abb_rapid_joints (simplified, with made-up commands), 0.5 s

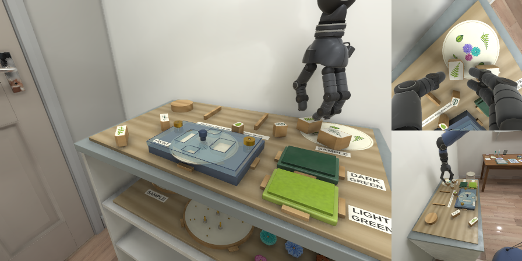R joints 99 37 -136 64 -55 24 -109, 924 -520 84, 0 0 -100, -64 -77 0, 50, tips 0 -37 177, 15 36 178, -15 35 178. Torso joints 816. Camera 321 -587 276, 70 57 -43, 61 -79 -5
MoveAbsJ [99.3,37.0,-136.5,63.8,-55.0,23.5,-108.9], v10, fine, tool0;
g_MoveTo 50.2;
Set_thumb [0.0,-37.0,176.5];
Set_index [15.2,36.1,178.1];
Set_middle [-15.2,35.4,177.8];
Set_torso [815.6];

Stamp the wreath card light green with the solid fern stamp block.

MoveAbsJ [98.3,36.9,-134.9,62.4,-56.3,22.9,-114.8], v20, fine, tool0;
g_MoveTo 50.3;
Set_thumb [0.0,-37.3,176.1];
Set_index [15.2,35.6,178.0];
Set_middle [-15.2,35.3,177.8];
Set_torso [814.1];
